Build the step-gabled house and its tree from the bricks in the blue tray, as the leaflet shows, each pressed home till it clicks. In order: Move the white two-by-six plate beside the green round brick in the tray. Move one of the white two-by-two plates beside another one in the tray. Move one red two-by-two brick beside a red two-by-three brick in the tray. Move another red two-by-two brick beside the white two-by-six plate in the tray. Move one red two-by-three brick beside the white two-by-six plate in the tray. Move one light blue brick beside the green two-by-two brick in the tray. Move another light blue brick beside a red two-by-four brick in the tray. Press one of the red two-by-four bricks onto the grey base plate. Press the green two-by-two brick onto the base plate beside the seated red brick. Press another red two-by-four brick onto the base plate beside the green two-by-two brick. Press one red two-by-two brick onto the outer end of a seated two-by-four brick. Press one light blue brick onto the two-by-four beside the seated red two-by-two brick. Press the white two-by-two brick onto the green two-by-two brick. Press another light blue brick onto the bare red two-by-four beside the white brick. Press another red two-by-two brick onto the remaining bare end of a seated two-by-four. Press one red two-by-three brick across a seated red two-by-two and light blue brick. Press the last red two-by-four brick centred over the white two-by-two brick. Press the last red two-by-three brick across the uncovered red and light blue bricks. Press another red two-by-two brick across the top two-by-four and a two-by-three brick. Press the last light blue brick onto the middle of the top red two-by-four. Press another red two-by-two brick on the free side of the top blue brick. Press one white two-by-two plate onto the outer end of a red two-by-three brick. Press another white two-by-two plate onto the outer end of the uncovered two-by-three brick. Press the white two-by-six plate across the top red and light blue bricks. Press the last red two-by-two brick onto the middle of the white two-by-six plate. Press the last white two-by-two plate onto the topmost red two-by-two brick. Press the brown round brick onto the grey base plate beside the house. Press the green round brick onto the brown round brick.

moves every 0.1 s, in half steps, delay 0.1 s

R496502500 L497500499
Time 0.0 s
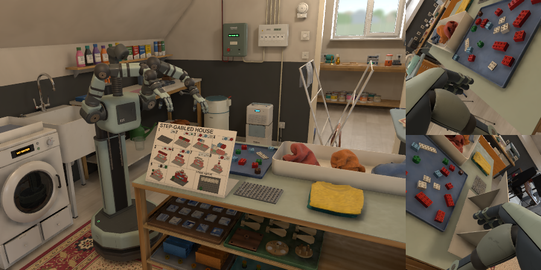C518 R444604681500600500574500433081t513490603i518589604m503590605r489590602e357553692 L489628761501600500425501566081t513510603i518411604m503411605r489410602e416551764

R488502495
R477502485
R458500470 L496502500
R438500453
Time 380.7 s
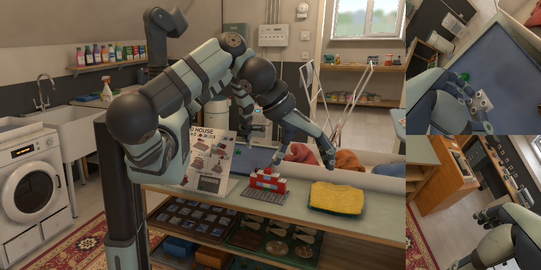C518 R549567399499600500599501489081t513490603i518589604m503590605r489590602e468539384 L557642623501600501481501402016t514481591i514442592m505463554r492464548e530535570

L544502398497514500500
L540502396498516499500
L533502396498518499500e504494422
L528502397498518499500e499494423
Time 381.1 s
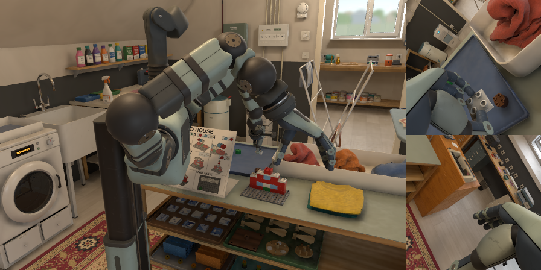C518 R549567399499600500599501489081t513490603i518589604m503590605r489590602e468539384 L566642601501600500469500405016t514481591i514442592m505463554r492464548e532534554

L519502398498516499500e493494434
L512502405498516499500
L503508424500514500500
L496514443500512500500
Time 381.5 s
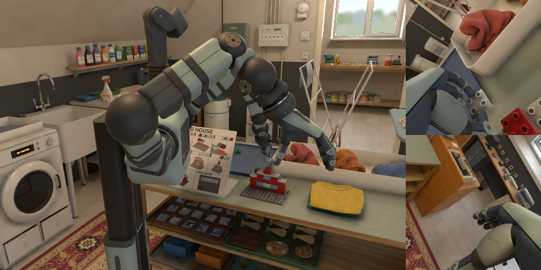C518 R549567399499600500599501489081t513490603i518589604m503590605r489590602e468539384 L570642579502600499458500409016t514481591i514442592m505463554r492464548e531534541

L496520468498508499500
L496520485498506499500
L498514496
hold
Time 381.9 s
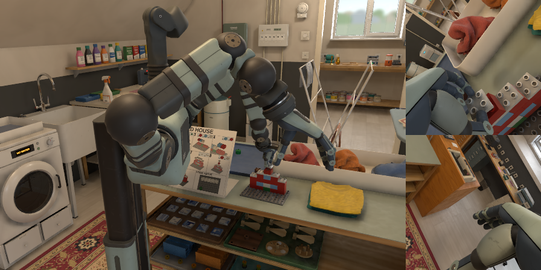C518 R549567399499600500599501489081t513490603i518589604m503590605r489590602e468539384 L570645572502600499453500412016t514481591i514442592m505463554r492464548e532536538

hold
hold
hold
L498502503
L498502506
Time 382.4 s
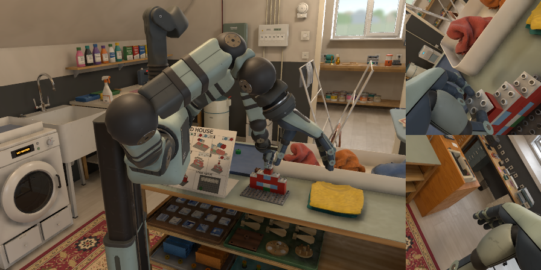C518 R549567399499600500599501489081t513490603i518589604m503590605r489590602e468539384 L570645572502600499453500412016t514481591i514442592m505463554r492464548e532536538

hold
hold
hold
L496506502493500485500
